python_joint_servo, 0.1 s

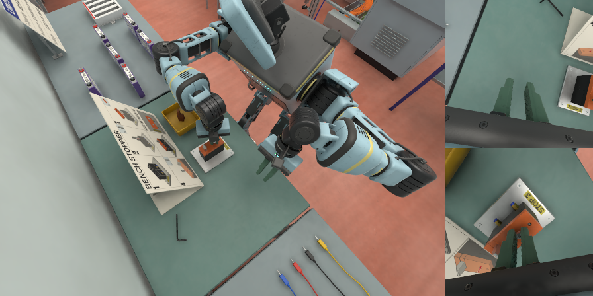R joints 132 4 -84 89 -79 97 -147, 455 55 98, 1 1 -100, -79 61 0, 8. L joints 152 66 -88 128 -85 93 61, 449 284 190, 46 -2 -89, -2 -100 1, 20. Torso joints 344. Base. Camera 671 345 810, -28 -31 -91, -73 68 -1
right.servo_j([2.311, 0.075, -1.460, 1.551, -1.386, 1.692, -2.559])
right.gripper.move(0.008)
left.servo_j([2.657, 1.158, -1.529, 2.241, -1.484, 1.616, 1.069])
left.gripper.move(0.020)
torso.move(0.344)
base.move(0.000, 0.000, 0.000)

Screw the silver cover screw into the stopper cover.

right.servo_j([2.342, 0.076, -1.488, 1.549, -1.359, 1.670, -2.111])
right.gripper.move(0.000)
left.servo_j([2.663, 1.156, -1.526, 2.238, -1.479, 1.621, 1.068])
torso.move(0.342)
